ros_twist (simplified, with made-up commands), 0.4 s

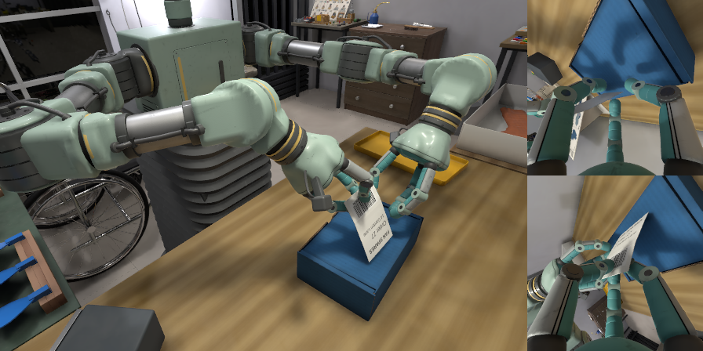R 618 -86 169, 43 58 -69, -81 -9 -57, 0, tips 0 -9 145, 5 2 146, -4 0 144. L 643 -11 120, -9 -56 -82, 13 81 -57, 29, tips 0 24 147, 19 -11 147, -19 -11 147. Base. Camera 806 -463 485, -61 56 -56, 70 71 -5

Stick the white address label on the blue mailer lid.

right_twist: {linear: {x: 0.000, y: -0.001, z: 0.000}, angular: {x: 0.00, y: 0.00, z: 0.00}}
right_gripper: {position: 0.044}
right_thumb: {thumb_x: 0.000, thumb_y: 0.000, thumb_z: 0.000}
right_index: {index_x: 0.000, index_y: 0.000, index_z: 0.000}
right_middle: {middle_x: 0.000, middle_y: 0.000, middle_z: 0.000}
left_twist: {linear: {x: 0.002, y: -0.001, z: 0.001}, angular: {x: 0.00, y: 0.00, z: 0.00}}
left_gripper: {position: 0.028}
left_thumb: {thumb_x: 0.000, thumb_y: 0.000, thumb_z: 0.000}
left_index: {index_x: 0.000, index_y: 0.000, index_z: 0.000}
left_middle: {middle_x: 0.000, middle_y: 0.000, middle_z: 0.000}
cmd_vel: {linear: {x: 0.000, y: 0.000}, angular: {z: 0.000}}
